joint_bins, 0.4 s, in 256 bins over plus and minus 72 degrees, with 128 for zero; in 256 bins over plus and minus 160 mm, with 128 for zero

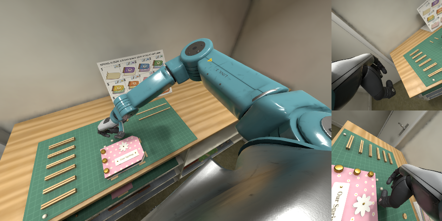R joints 98 24 -120 98 58 -30 51, 496 -23 82, -3 3 -100, 70 72 0, 10, tips 17 30 107, 18 66 108, 6 43 74. L joints 52 105 -13 121 101 -79 27, 362 417 406, 0 0 -100, -100 0 0, 13, tips 17 -27 107, 17 -67 108, 6 -44 74. Torso joints 335. Base. Head -37 47. Camera 122 -48 570, 54 -41 -73, -60 -80 0

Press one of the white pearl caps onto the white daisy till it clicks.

124 114 118 103 150 145 102 19 128 129 128 128 128 128 128 128 129 128 128 128 128 128 128 128 35 128 128 128 128 128 128 128 128 128 128 128 128 128 128 128
